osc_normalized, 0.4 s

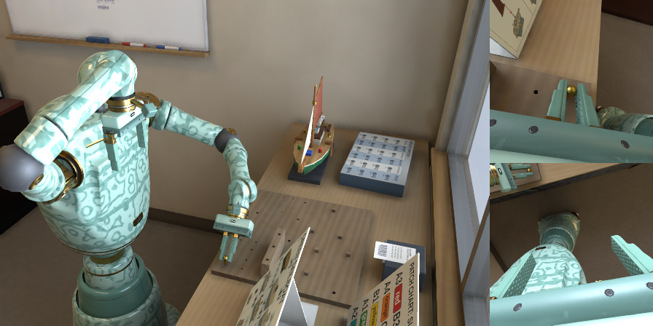R 303 -199 1278, 0 0 -100, 0 -100 0, 110. L 489 -68 888, 0 -76 -65, -100 0 0, 14. Base. Camera 879 -1007 1800, -28 82 -50, 95 32 -1

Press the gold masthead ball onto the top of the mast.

[0.000, 0.000, 0.000, 0.000, 0.000, 0.000, -1.00, 0.014, 0.066, 0.085, 0.001, 0.001, 0.046, 1.00, 0.000, 0.000, 0.000]
